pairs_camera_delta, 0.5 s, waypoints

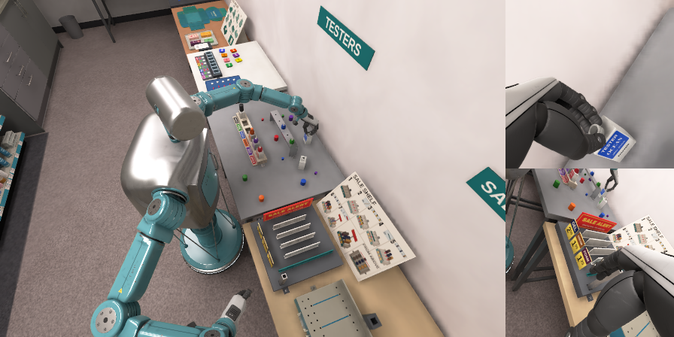R -55 478 797, 2 56 83, 54 -70 47, 96, tips 15 -12 123, 21 106 124, 4 106 125. L 332 -213 1383, 2 56 83, -100 0 3, 10, tips 16 -35 124, 24 -59 125, 6 -60 124. Base. Camera 1114, -2 -56 -83

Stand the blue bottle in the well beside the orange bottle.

R: position x=+0 y=+0 z=+0 rotation rx=+0.1 ry=+0.0 rz=+0.1 | L: position x=-4 y=-26 z=-33 rotation rx=+0.0 ry=-0.4 rz=-0.3 grip=-10 thumb thumb_x=+2 thumb_y=-15 thumb_z=-5 index index_x=-1 index_y=+8 index_z=-3 middle middle_x=+0 middle_y=+7 middle_z=-3 | base forward=+0 left=+0 turn_left=+0.0
